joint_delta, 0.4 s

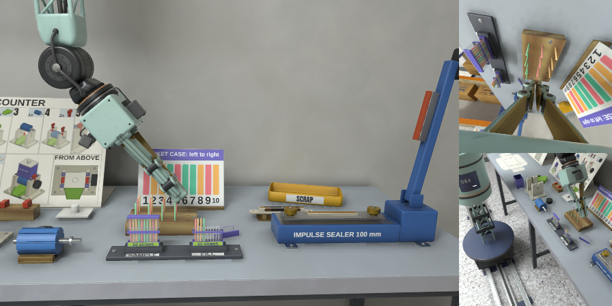R joints -50 56 120 54 -37 -5, 665 488 86, 64 -1 -77, 1 100 0, 3. Torso joints 259. Camera 698 -339 332, 10 98 -19, 100 -9 3

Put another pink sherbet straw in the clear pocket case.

R513445522520520457501
